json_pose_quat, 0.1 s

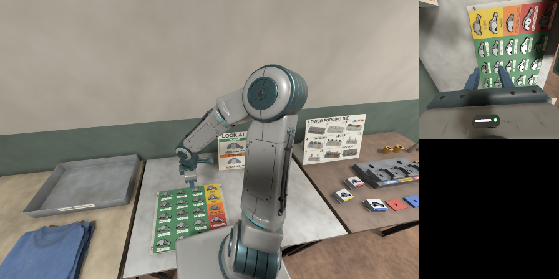R 389 122 169, 0 1 -100, -100 10 0, 42. Base. Camera 4 130 787, 71 -18 -68, -24 -97 0
{"arm": {"position": [0.389, 0.122, 0.169], "rotation": [0.003, -0.671, 0.741, 0.001], "gripper": 0.042}, "base": [0.000, 0.000, 0.000]}

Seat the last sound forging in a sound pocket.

{"arm": {"position": [0.382, 0.113, 0.181], "rotation": [0.000, -0.671, 0.741, 0.001]}}
